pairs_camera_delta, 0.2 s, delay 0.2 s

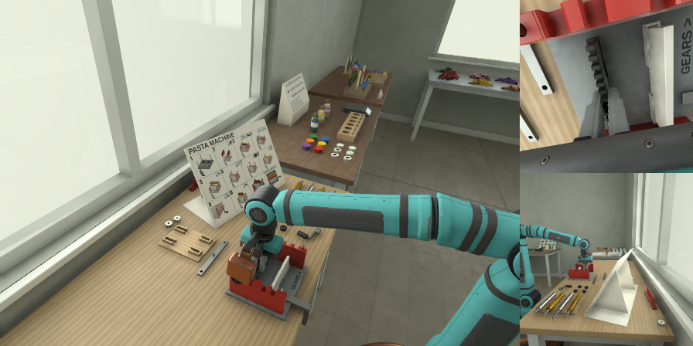R -1 272 876, -6 85 53, 90 27 -33, 7. Base. Camera 740, 6 -85 -53

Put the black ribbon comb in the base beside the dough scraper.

position x=-1 y=+0 z=+0 rotation rx=+0.0 ry=+0.0 rz=+0.0 grip=+13 | base forward=+0 left=+0 turn_left=+0.0
